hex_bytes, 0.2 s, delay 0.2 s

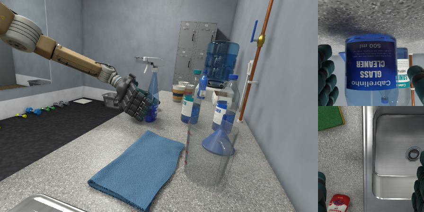R -188 95 -262, 0 100 0, 29 0 96, 156, tips 0 -96 181, 43 93 184, 14 93 184, -14 93 184, -43 93 184. L -20 220 741, 86 43 -29, 32 -1 95, 129, tips 0 79 181, 43 -76 184, 14 -76 184, -14 -76 184, -43 -76 184. Camera 292, 3 28 96, 99 -10 0

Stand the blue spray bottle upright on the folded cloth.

8008018008008008000008008008008008008008008008008008008008008008008008017FF8008008003DB80077980280086280E80086280E80086280E80086280E
